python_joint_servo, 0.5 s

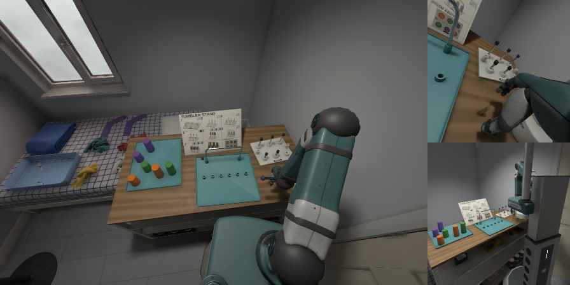R joints 13 55 131 -42 0, 467 -77 98, 0 0 -100, 97 -23 -1, 74, tips 15 5 125, 23 92 126, 6 94 125. Torso joints 815. Base. Camera 14 188 959, 60 12 -79, 20 -98 0
arm.servo_j([0.224, 0.957, 2.283, -0.740, 0.004])
arm.gripper.move(0.074)
arm.move_thumb(0.015, 0.005, 0.125)
arm.move_index(0.023, 0.092, 0.126)
arm.move_middle(0.006, 0.094, 0.125)
torso.move(0.815)
base.move(0.000, 0.000, 0.000)

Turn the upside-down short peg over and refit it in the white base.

arm.servo_j([0.224, 0.980, 2.270, -0.751, 0.004])
arm.gripper.move(0.034)
arm.move_thumb(0.015, 0.025, 0.124)
arm.move_index(0.023, 0.071, 0.125)
arm.move_middle(0.006, 0.071, 0.125)
